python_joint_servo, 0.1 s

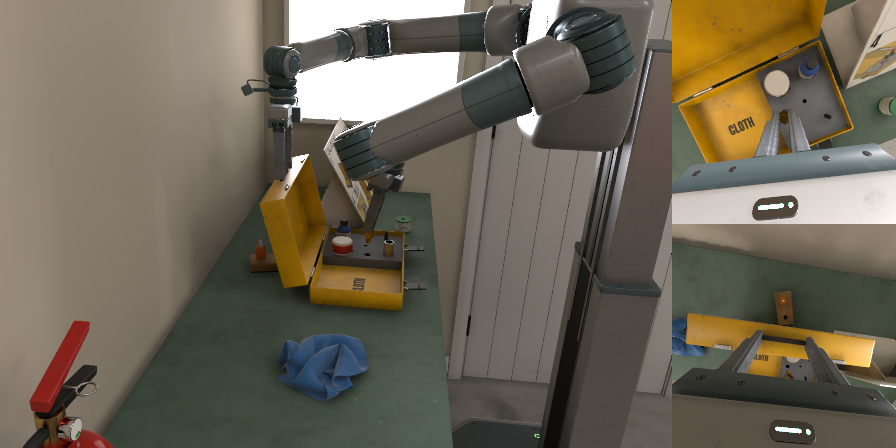R joints 83 25 -91 85 84 -85 60, 668 -118 272, -1 0 -100, 1 -100 0, 80. L joints 63 -4 -102 98 -134 85 -88, 451 -167 116, 24 -7 -97, -26 -97 0, 15. Torso joints 904. Base. Camera 381 1325 738, 10 -92 -38, -99 -12 3
right.servo_j([1.444, 0.433, -1.596, 1.478, 1.464, -1.485, 1.045])
right.gripper.move(0.080)
left.servo_j([1.093, -0.062, -1.784, 1.702, -2.332, 1.476, -1.534])
left.gripper.move(0.015)
torso.move(0.904)
base.move(0.000, 0.000, 0.000)

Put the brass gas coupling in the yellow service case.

right.servo_j([1.445, 0.437, -1.595, 1.484, 1.461, -1.483, 1.048])
right.gripper.move(0.070)
left.servo_j([1.055, -0.065, -1.813, 1.651, -2.373, 1.427, -1.547])
left.gripper.move(0.009)
